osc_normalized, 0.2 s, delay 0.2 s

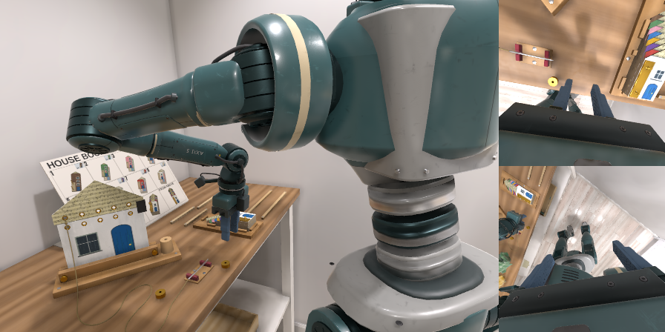R 251 -131 478, 0 0 -100, 0 -100 0, 110. L 339 221 63, 9 8 -99, 70 -72 0, 36. Base. Camera -331 387 438, 91 -31 -27, -34 -94 -5

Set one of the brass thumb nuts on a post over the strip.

[0.000, 0.000, 0.000, 0.000, 0.000, 0.000, -1.00, -0.098, 0.049, -0.018, -0.028, 0.027, -0.001, 0.35, 0.000, 0.000, 0.000]
